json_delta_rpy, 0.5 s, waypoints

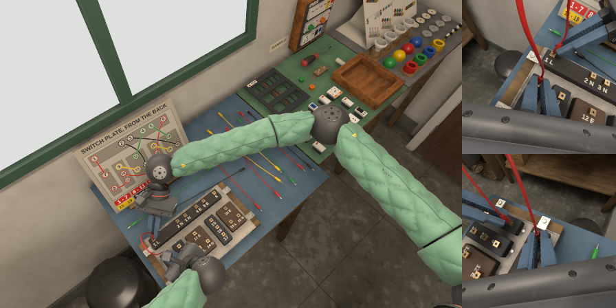R 758 215 72, -43 56 -71, 80 60 0, 7. L 673 222 70, 68 21 -70, 30 -96 0, 7. Base. Camera 394 245 1028, 38 -35 -86, -66 -75 2

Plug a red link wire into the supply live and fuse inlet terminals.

{"right": {"position": {"x": -0.7, "y": 0.3, "z": -9.2}, "rotation": {"roll": -0.2, "pitch": 0.0, "yaw": 0.0}, "grip": 0.00}, "left": {"position": {"x": 0.2, "y": -0.1, "z": -7.7}, "rotation": {"roll": -0.2, "pitch": 0.3, "yaw": -0.1}, "grip": 0.00}}
